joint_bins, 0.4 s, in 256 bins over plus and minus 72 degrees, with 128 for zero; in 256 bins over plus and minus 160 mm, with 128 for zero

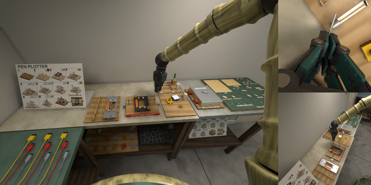R joints 139 16 20 100 -35 -48 81, 766 -179 65, 1 0 -100, -77 -63 -1, 2. Torso joints 529. Base. Head -3 39. Camera 136 -5 549, 78 -4 -63, -5 -100 0

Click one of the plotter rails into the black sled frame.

130 126 142 142 117 130 106 0 129 128 128 128 128 128
